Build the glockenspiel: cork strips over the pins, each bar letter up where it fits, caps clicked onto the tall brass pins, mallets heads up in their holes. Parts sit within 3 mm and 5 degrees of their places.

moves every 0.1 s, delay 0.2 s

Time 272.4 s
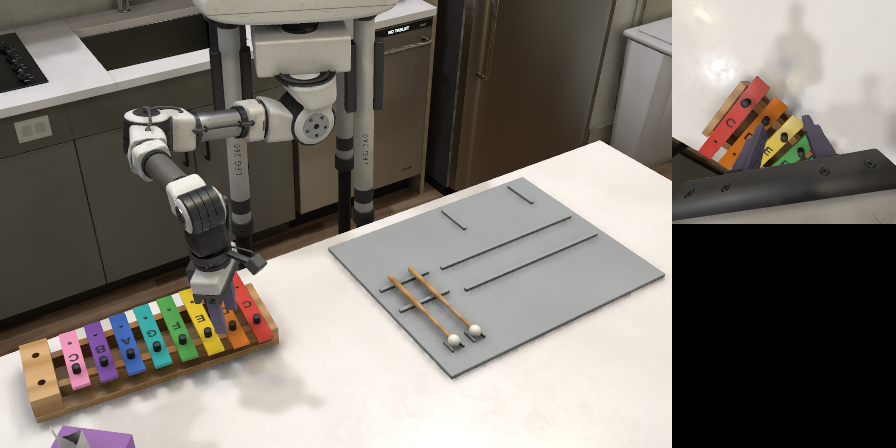C535 R453727504510599499486500401050e407680586

R531500507501479497500
R531500508501479498500
R530500508501480498500
R530500508501480498500
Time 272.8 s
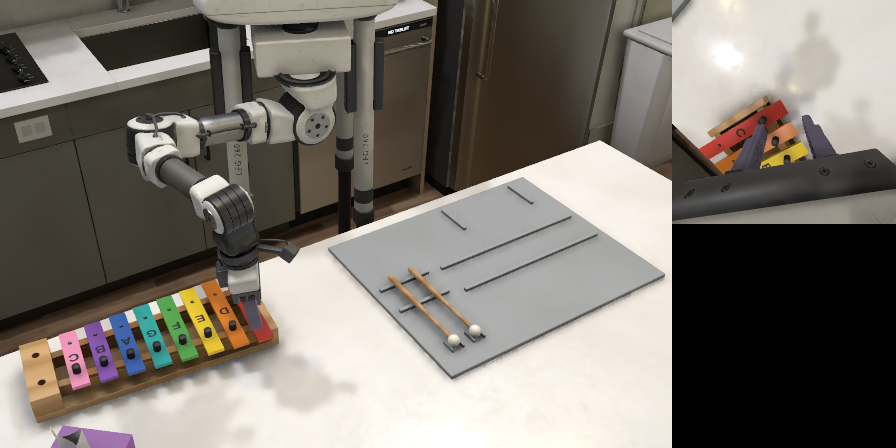C535 R466727507514599503515501401050e410682582

R530500508501480497500
R531500508501480497500
R531500507502480498500
R530500507502479498500
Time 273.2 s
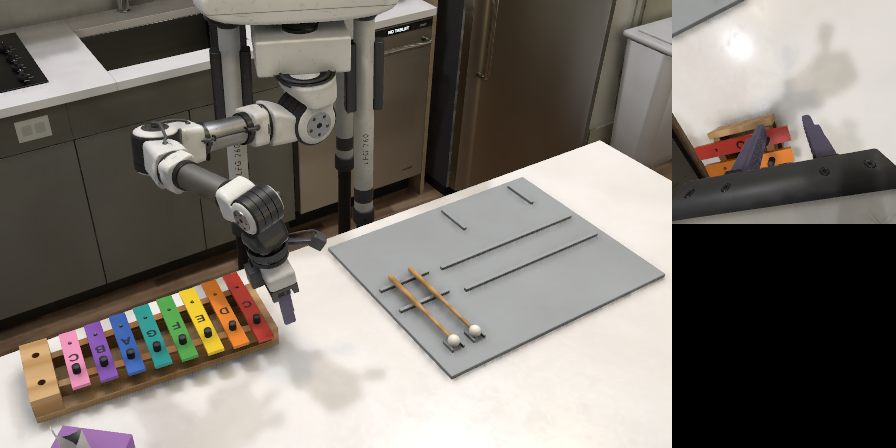C535 R478727511515599508542501409050e414683576

R530500508501479498500
R530500508501480498500
R530500508501480498500
R530500508502480498500
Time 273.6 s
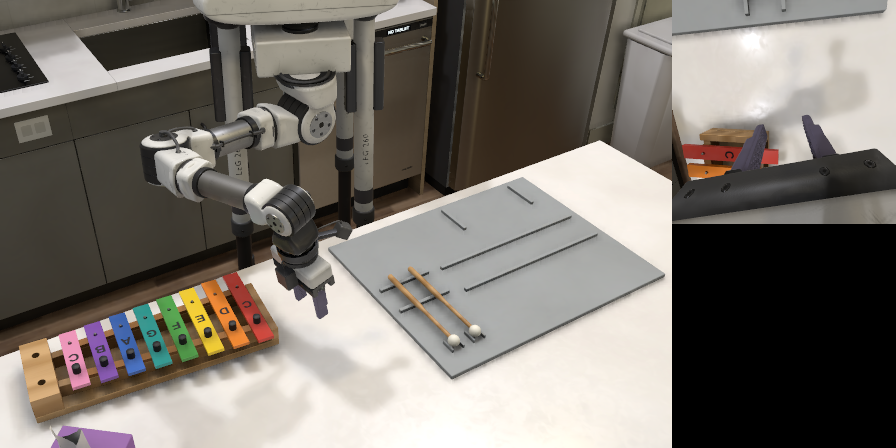C535 R490727514514598514566501425050e419685570

R529500508502480498500e519488486
R529500508502480499500e520486486
R529499508502480499500
R530500508502479499500
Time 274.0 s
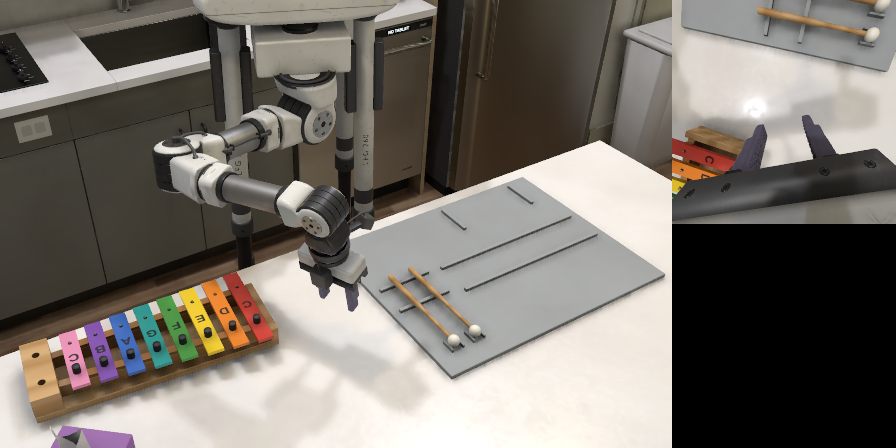C535 R502727517512597520585501447050e426684563

R529500507502480499500e525493485
R529499507502480500500e526486487
R529499508503480500500e529488486
R529500508503480500500e530492486
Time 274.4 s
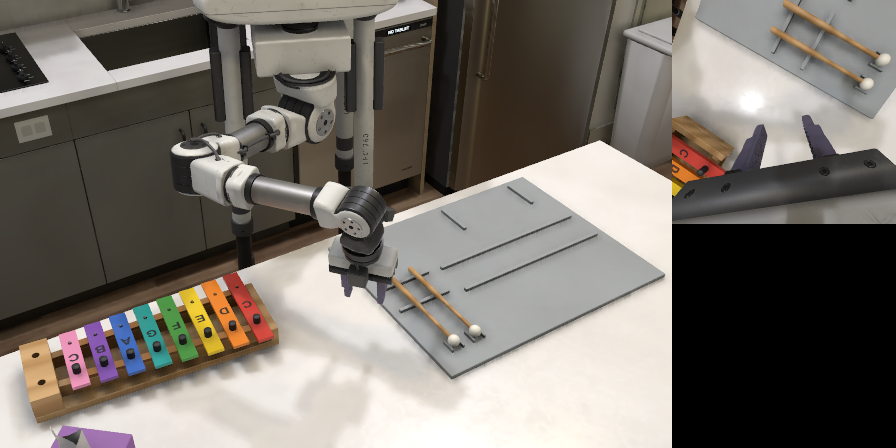C535 R514727520506597525596501473050e435681557

R528500507503480500500e531488488
R528499507502480500500e530488490
R529499507502480500500
R529500507502480500500e531498490
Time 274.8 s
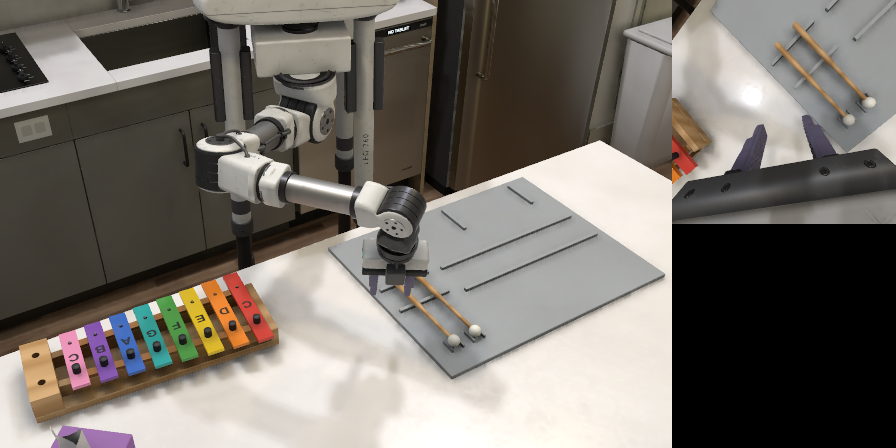C535 R525727523498596529600502501050e447676552

R527500506502481499500e531490493
R524499506502482500500e529489495
R521499505502484500500e527495495
R519500505502486500500
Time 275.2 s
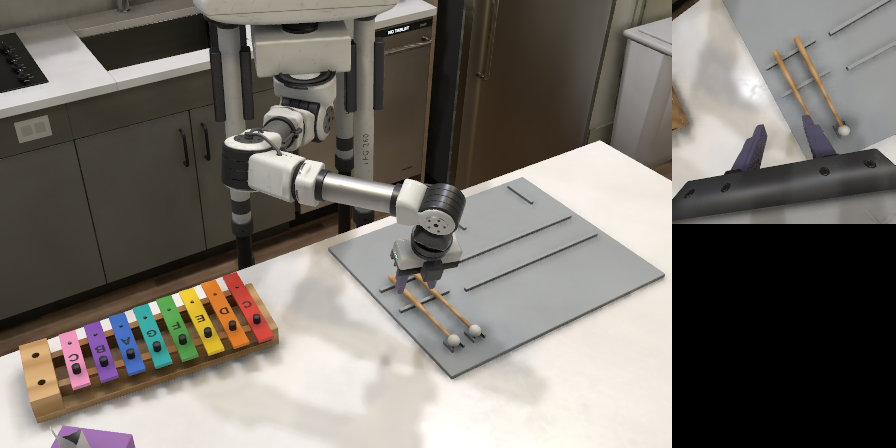C535 R537726526490595530596501528050e460674548

R516500503501489500500
R513500503501491500500
R509500503501494500500
R506500501500496500500
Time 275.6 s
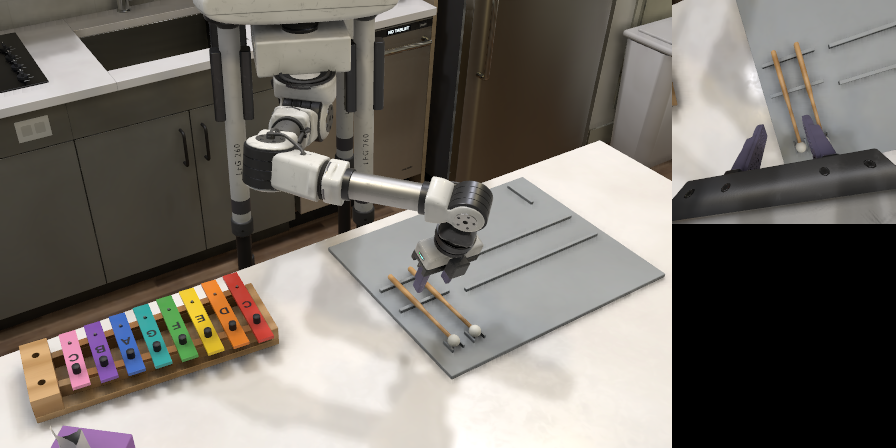C535 R544726528484594530589501546050e470673546

R503500500500498499500
hold
R500500500500500500500
hold
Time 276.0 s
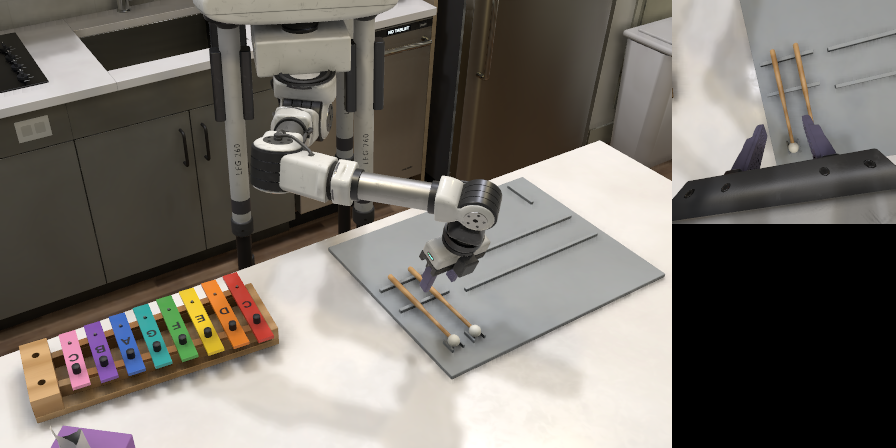C535 R546726528483594530587500550050e473673546

hold
R498506504503500501496
R495512508505500503488e502502499
R492521513509500505500e504502499
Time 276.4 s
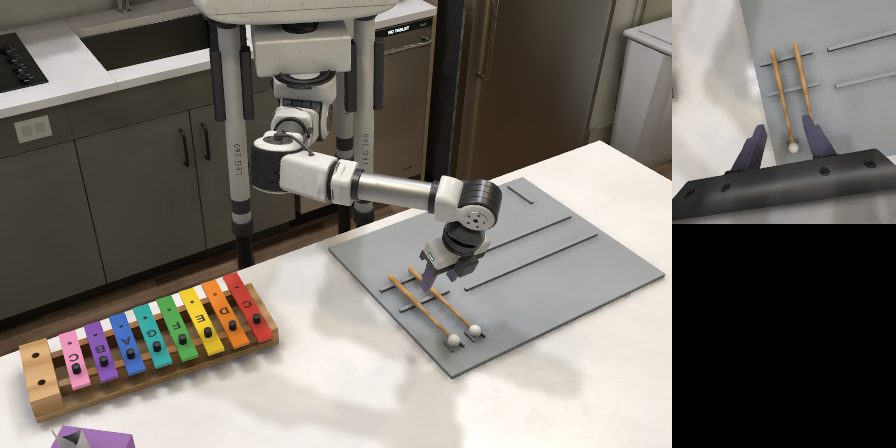C535 R546726528483594530586500550050e473673546

R490525517511500507481e506499500
R488528519513500508500e506507498
R488527519513500507490e506513496
R489526517511500506500e503512497
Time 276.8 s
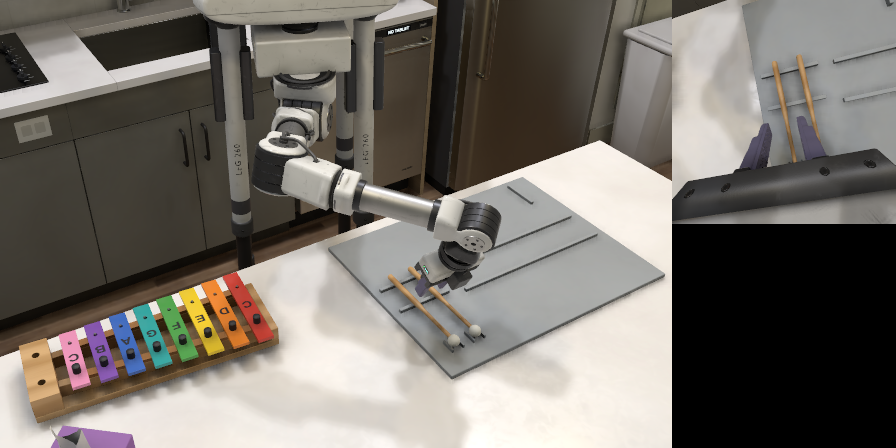C535 R543735534476588541586500550031e474674545

R490524516508500505500e503505499
R491522515505500503500e498503500
R492519513e494504500
R493515510
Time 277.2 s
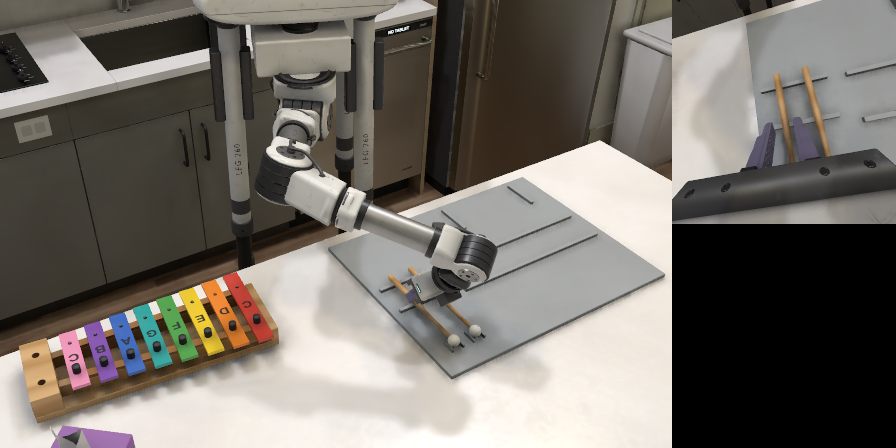C535 R538745541469579553586500551026e476678544

R496511507
R497508505
R498506503
hold
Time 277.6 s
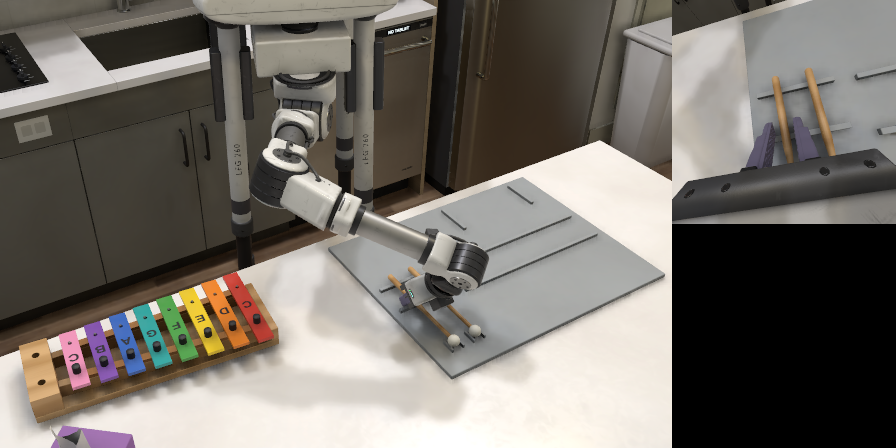C535 R536751545469578554586499550026e474679544

hold
R500502500500500501474
hold
hold
hold
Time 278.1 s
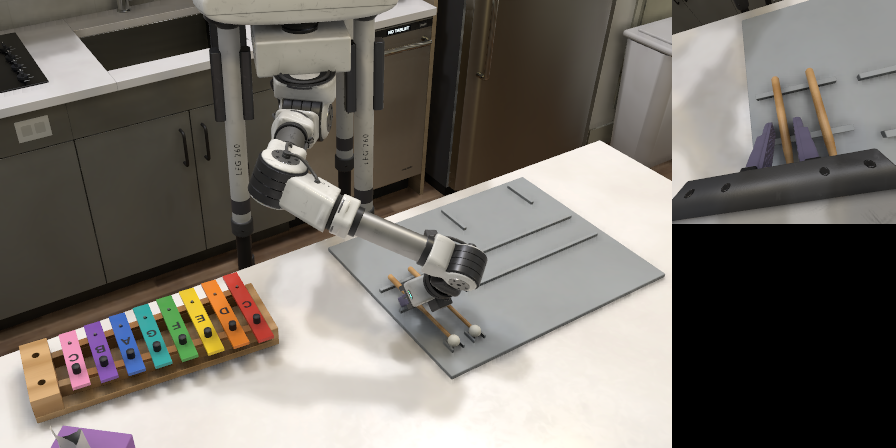C535 R536751545469578554586500550026e473680544

hold
hold
hold
R498502499
R499500499
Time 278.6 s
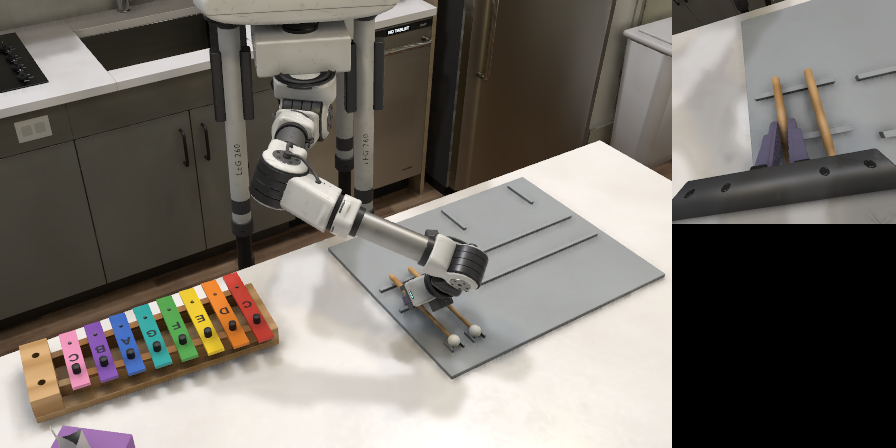C535 R536751546469578555586500550011e474680544

R499493499
R499485500
R500479500
R500479500
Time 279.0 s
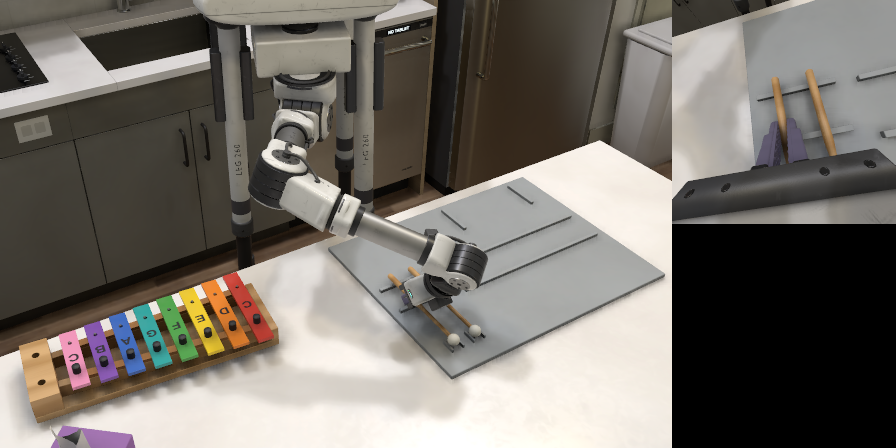C535 R536750545468578554586500550010e473680544

R500484500
R500490500
R500495500
hold
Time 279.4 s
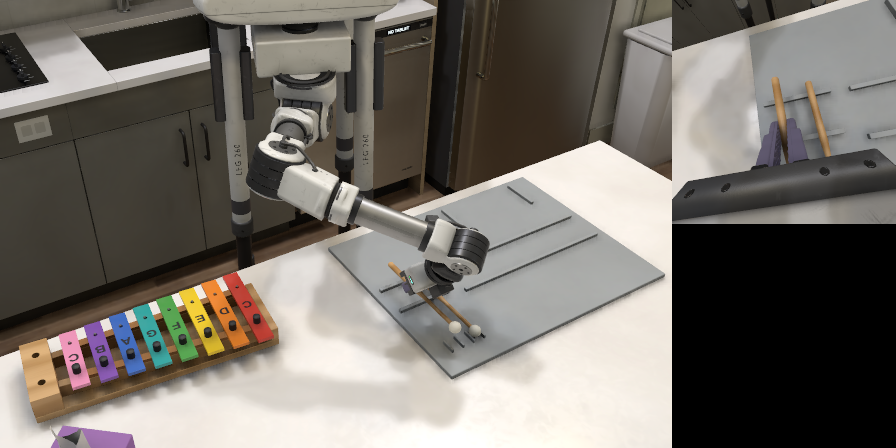C535 R536742545468578554586500550010e472676545

hold
hold
R494497497497501498500
R486493494494503497500
R474488489491505495500e465479512
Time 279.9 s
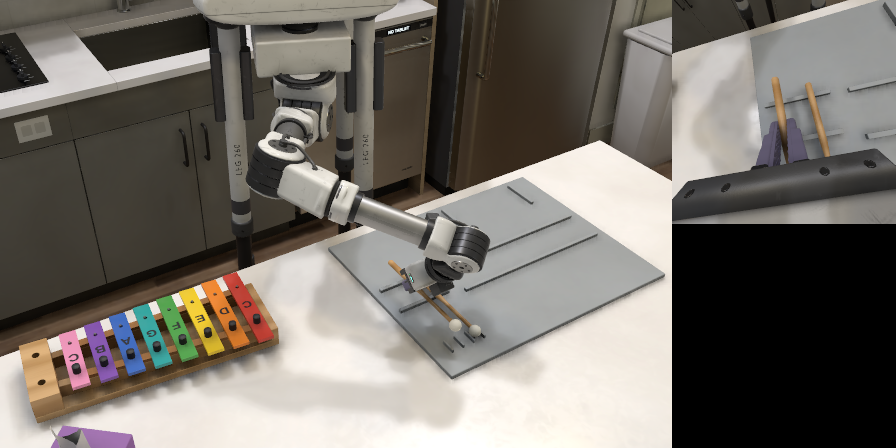C535 R536742545468578554586500550010e472675545

R467485486488506494500
R460482482485507493500
R456482480484508493500e442483528
R452482479483508493500e440492531
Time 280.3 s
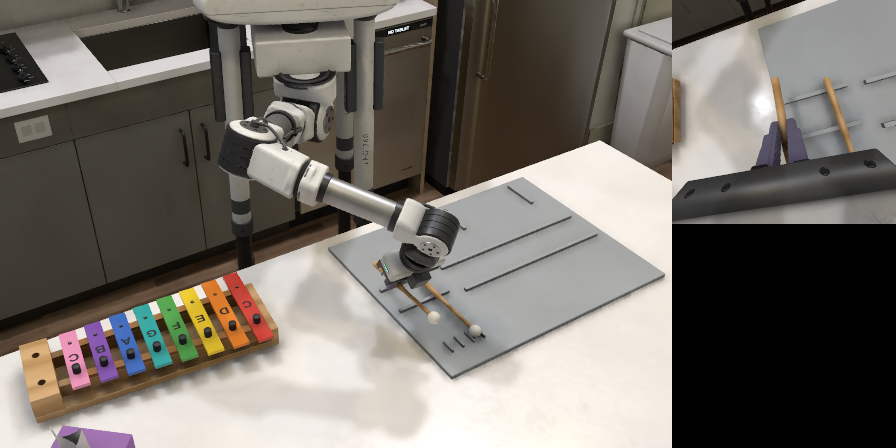C535 R525737541478587544590501544010e460668550

R451483479483508494500e441503532
R450484478482509495500e445507534
R450485478482509495500
R449486477482509495500
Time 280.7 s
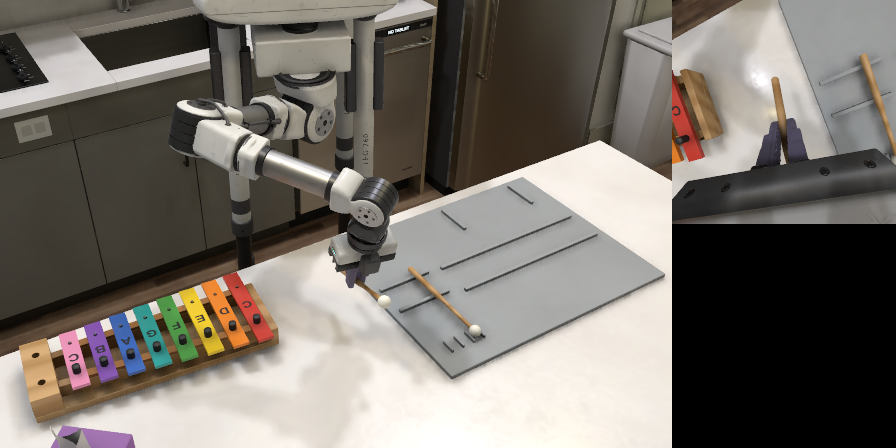C535 R506729532491597523594501533010e437664562

R448486477483509496500
R447487477483509496500
R447487477482509496500
R446488476482509497500
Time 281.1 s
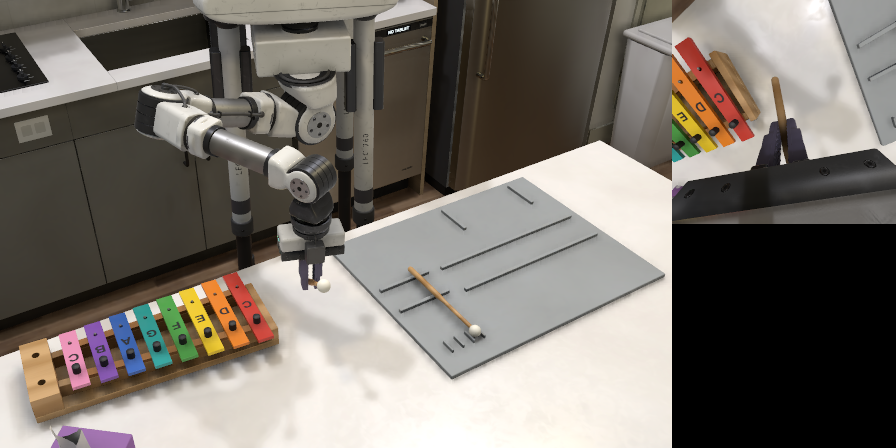C535 R485723523499600499598501520010e418664578

R445489476482509498500
R443491476483509499500
R443492477483509499500
R443493477483510500500
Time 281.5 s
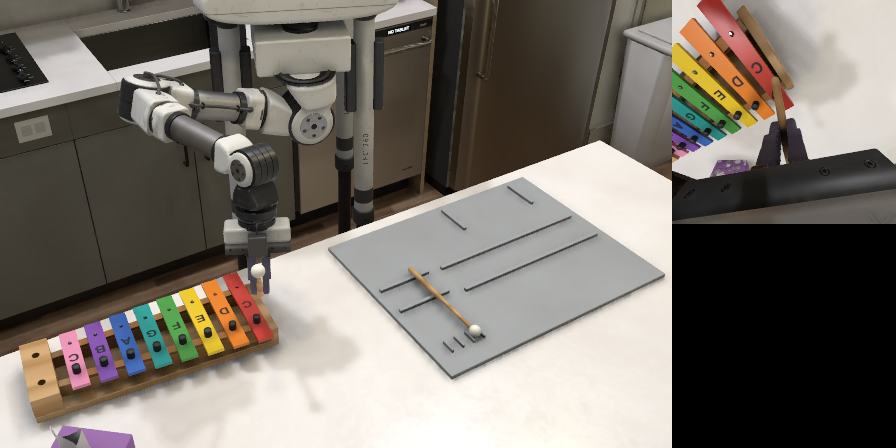C535 R463719513501597475600500507010e406666595

R443495477483510501500
R442496477484510501500
R442496477484509501500
R441495477485510502500e494506519
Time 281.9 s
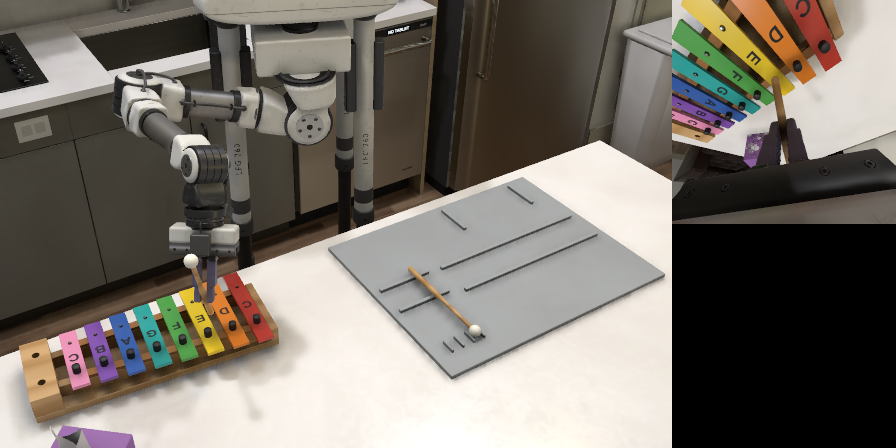C535 R440716504496588453600500493010e399671609

R442496478486510502500e496504515
R442496478488510502500
R442498479489509502500
R442498479490510503500
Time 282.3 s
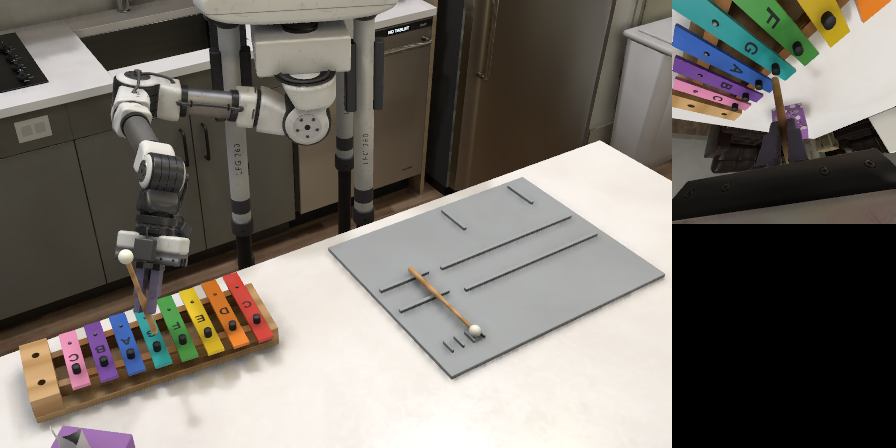C535 R417714495487577438598500480010e397675616

R443498480491510503500
R447498481493509503500
R451499482494508502500
R458501485494507502500
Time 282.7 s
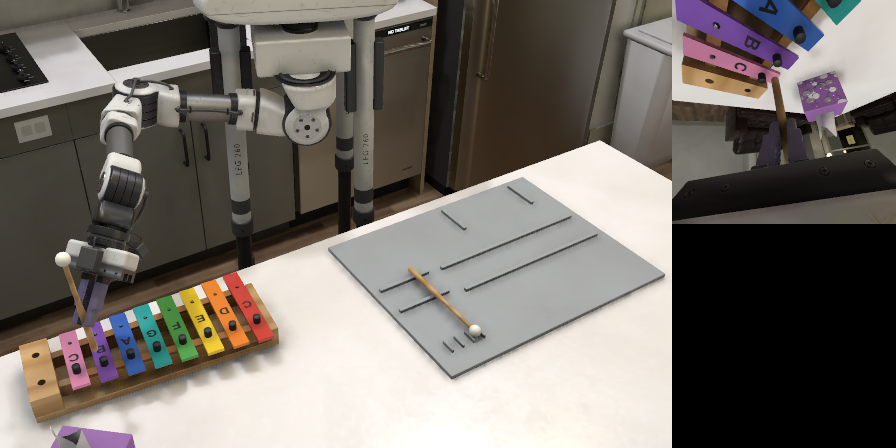C535 R393713486476568431594499467010e396679617

R465504487495506502500
R477510491497504501500
R486514494498503501500
R494514498
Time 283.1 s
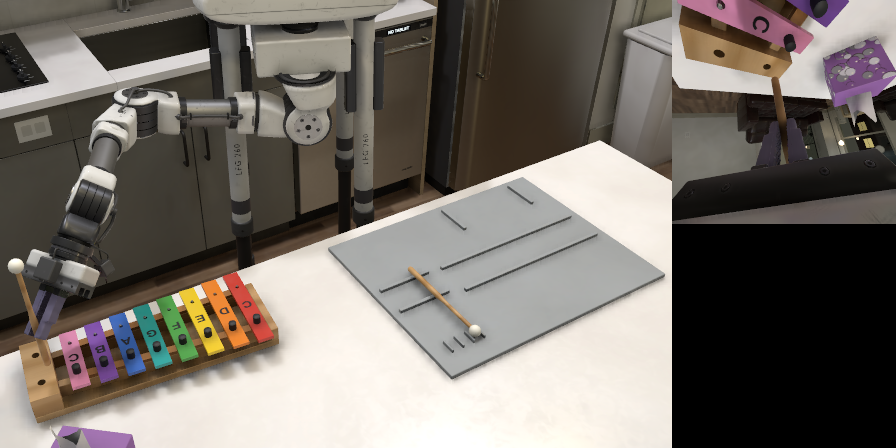C535 R377714480468562428591499459010e396683613

R498509499
R500504500
hold
hold
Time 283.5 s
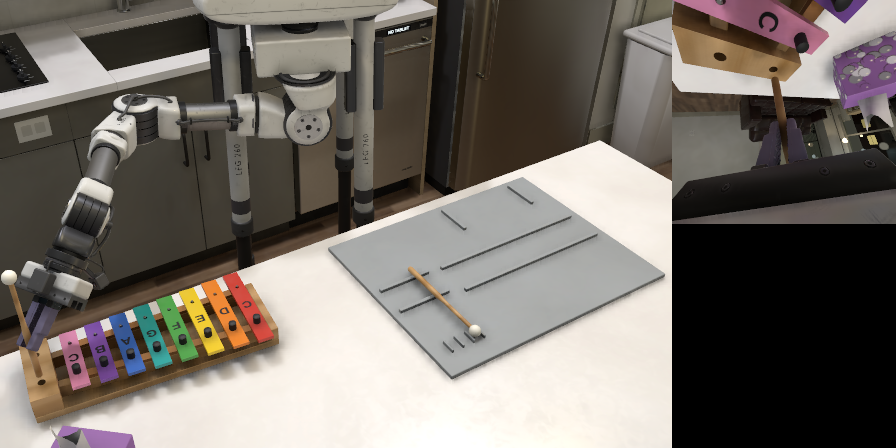C535 R374719480466561428590499457010e396686612

R500501500
R500503500
R500505499
R500506499501500499500
R499506499
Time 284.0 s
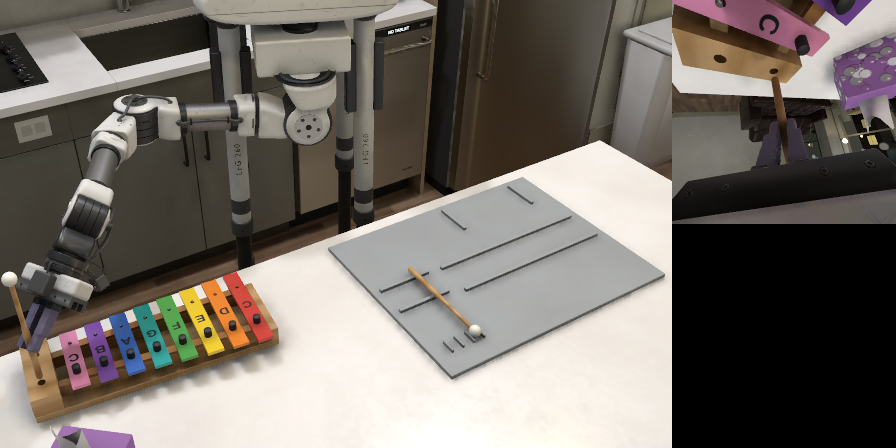C535 R374720480467561428590499457010e396686612

R499506500
R500506500
R500506500
R500506500
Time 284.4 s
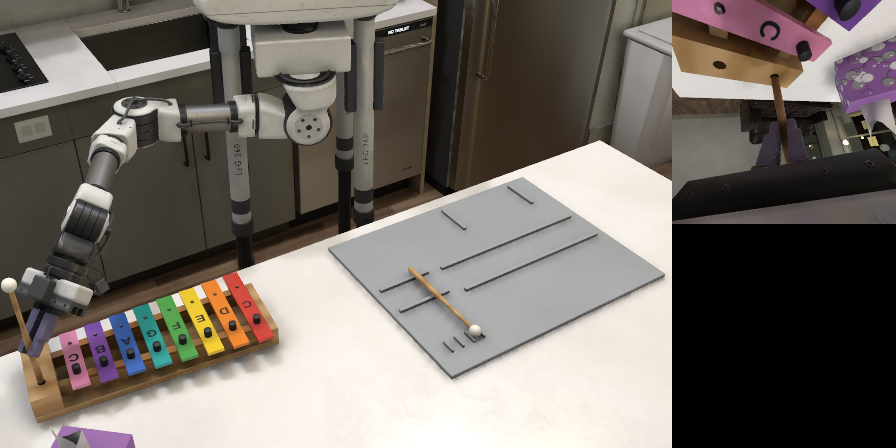C535 R374722479467562429590498457010e396687611

R500506500
R500506500
R500506500
R500506500
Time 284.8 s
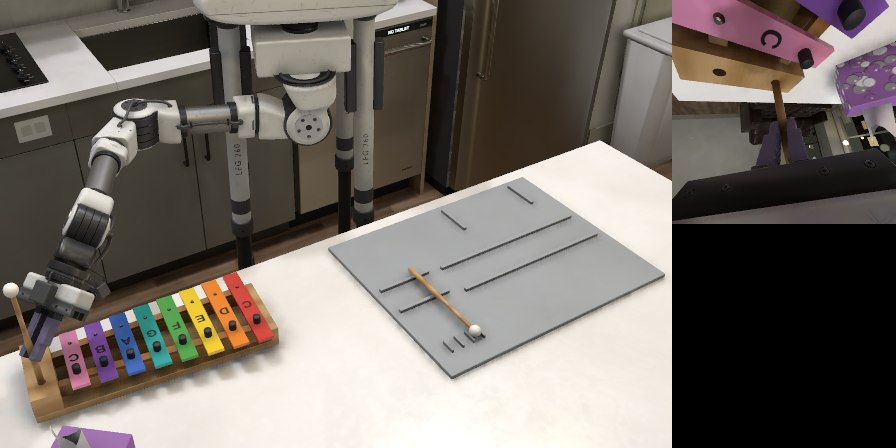C535 R374725479467562429590498457010e396688611

R500506500
R500506500
R500506500
R500506500
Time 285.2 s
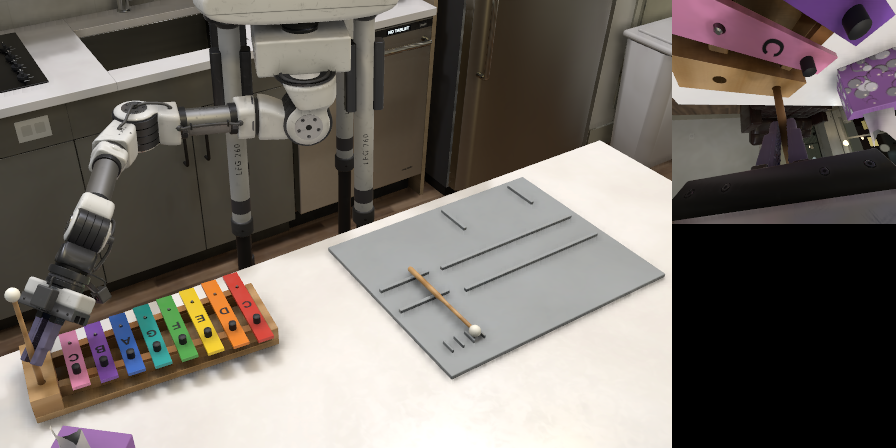C535 R374727479467562429590498457010e396690611

R500506500
R500506500
R500506500e500506500
R500506500e499507500
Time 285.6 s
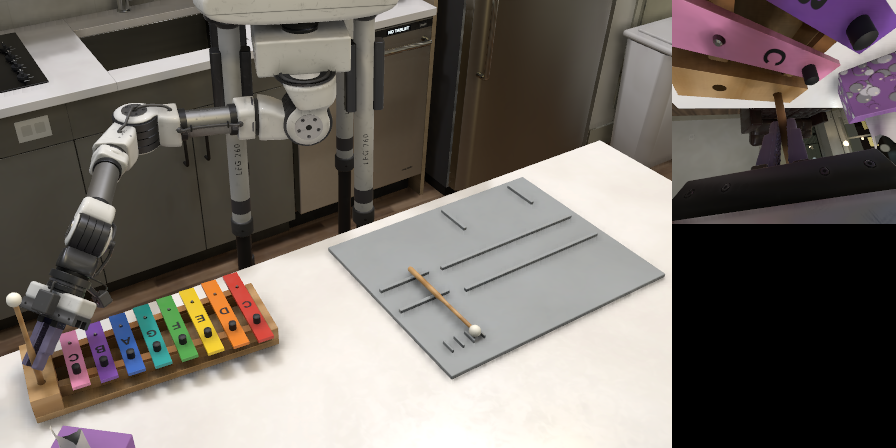C535 R374730479467562429590498457010e395691611

R500507500
R500505500
R500507501
R500503500500500500510
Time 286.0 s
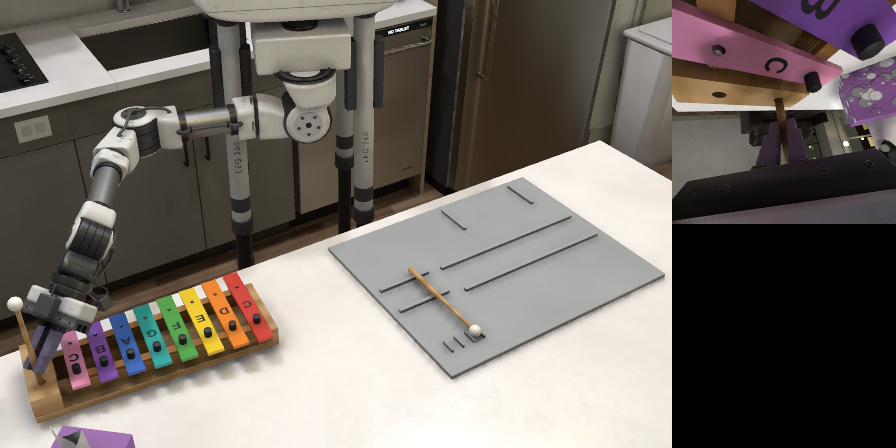C535 R374732479467562429590498457010e395693611

R500503500500500500503
hold
hold
hold
hold
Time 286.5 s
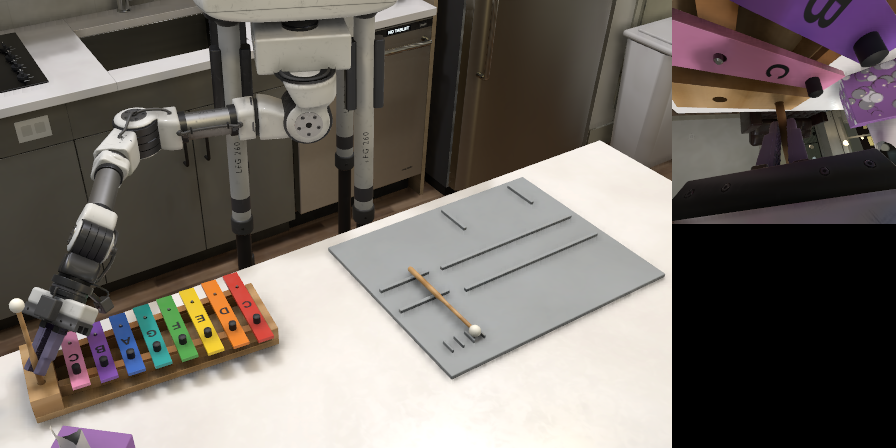C535 R374733479467562428590498457010e395694611

hold
hold
hold
hold
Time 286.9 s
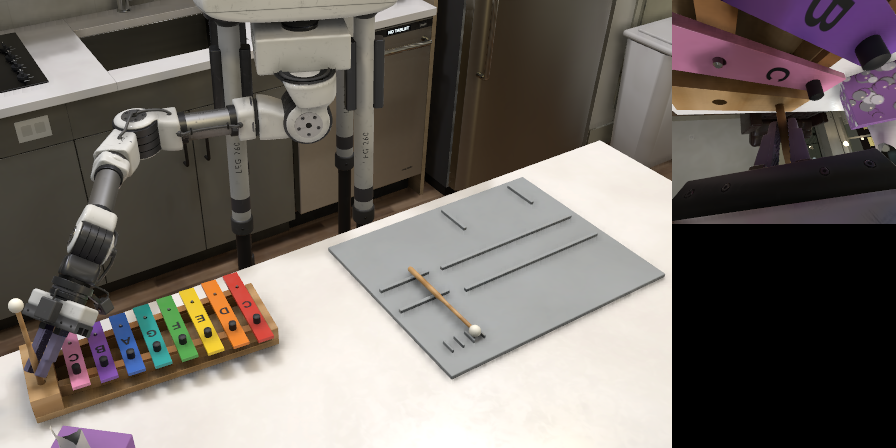C535 R374733479467562429590498457013e395694611

hold
hold
hold
hold
